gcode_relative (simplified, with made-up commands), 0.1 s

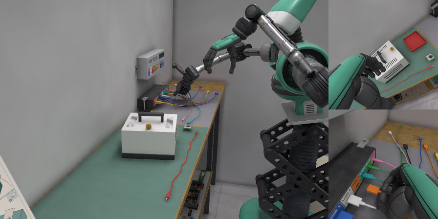R 636 -281 31, 53 -2 -85, -6 -100 -1, 0, tips 18 37 107, 19 52 108, 7 45 63, -10 43 57, -22 42 51. L 373 331 308, 0 0 -100, -100 0 0, 61, tips 15 -9 125, 21 -85 126, 4 -85 125, -12 -86 122, -27 -87 110. Base. Camera 352 1554 538, 17 -94 -30, -98 -19 1

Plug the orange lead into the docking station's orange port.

T1 G91 G1 X0.0 Y-0.3 Z-0.8
T2 G91 G1 X0.0 Y0.0 Z0.0 A0.0 B0.0 C0.0 S60.7
